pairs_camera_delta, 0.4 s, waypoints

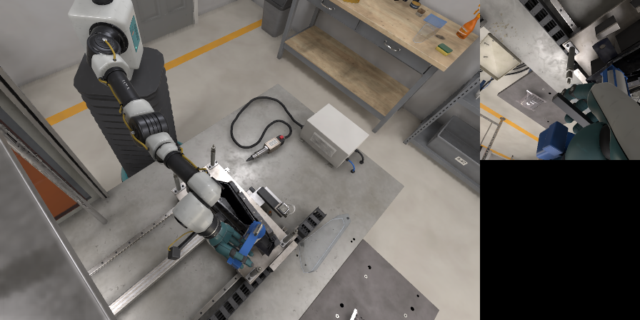R 16 283 715, 82 57 -8, -14 33 93, 67, tips 14 14 127, 29 107 123, 3 86 126, -14 77 124, -29 85 109. Base. Camera 1182, 11 -50 -86

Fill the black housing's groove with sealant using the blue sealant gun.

position x=-2 y=+1 z=+2 rotation rx=+1.1 ry=+0.4 rz=-0.1 grip=-16 thumb thumb_x=-1 thumb_y=+15 thumb_z=-1 index index_x=+0 index_y=+0 index_z=+0 middle middle_x=+0 middle_y=+0 middle_z=+0 ring ring_x=+1 ring_y=-12 ring_z=-1 little little_x=+1 little_y=-8 little_z=+1 | base forward=+0 left=+0 turn_left=+0.1
